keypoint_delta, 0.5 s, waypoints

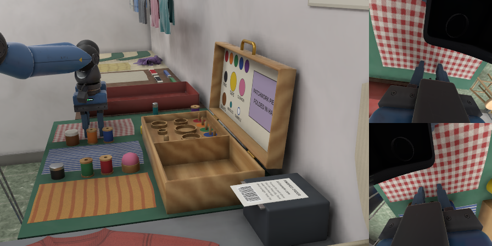R -286 403 1174, 0 100 0, 98 0 19, 33. L -310 403 1299, 0 100 0, -98 0 -19, 33. Base. Camera 1177, -1 31 95, 100 3 0

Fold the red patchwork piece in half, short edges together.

R500502499507501502493501499 L500502500507501502494501499 B500500500
